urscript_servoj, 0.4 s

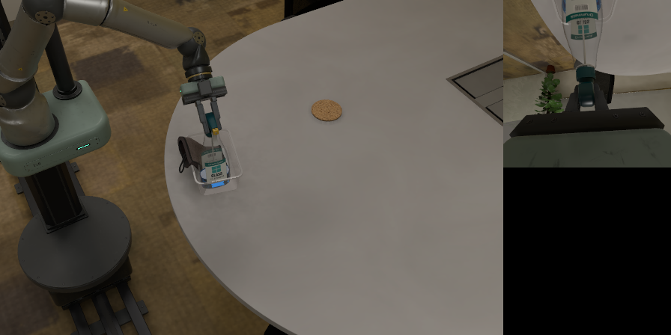R joints -31 29 38 104 -77 69 119, 447 396 257, 75 -16 -64, 21 98 -1, 21. Torso joints 463. Base. Camera 1417 -48 1305, -57 33 -75, 50 86 -1
servoj([-0.5425, 0.5025, 0.6716, 1.8231, -1.3437, 1.2004, 2.0773])
rq_move(206)
set_torso([0.463])
set_base([0.000, 0.000, 0.0000])

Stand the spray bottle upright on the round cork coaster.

servoj([-0.5191, 0.3964, 0.7035, 1.7200, -1.2239, 1.2443, 1.8824])
rq_move(229)
